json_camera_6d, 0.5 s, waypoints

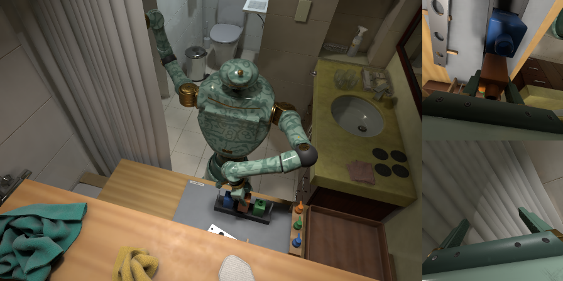R -411 -491 1112, -70 43 -57, -70 -26 66, 110. L 157 266 1178, 35 68 65, 29 -74 61, 47. Base. Camera 1213, 2 -65 -76
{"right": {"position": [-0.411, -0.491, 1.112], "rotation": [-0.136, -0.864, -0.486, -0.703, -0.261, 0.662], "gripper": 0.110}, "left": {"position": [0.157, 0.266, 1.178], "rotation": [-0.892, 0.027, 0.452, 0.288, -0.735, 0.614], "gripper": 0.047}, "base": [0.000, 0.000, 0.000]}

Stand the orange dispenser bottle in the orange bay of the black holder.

{"right": {"position": [-0.411, -0.491, 1.112], "rotation": [-0.136, -0.864, -0.485, -0.703, -0.261, 0.662], "gripper": 0.110}, "left": {"position": [0.157, 0.285, 1.200], "rotation": [-0.895, 0.021, 0.446, 0.289, -0.735, 0.614], "gripper": 0.042}, "base": [0.000, 0.000, 0.000]}
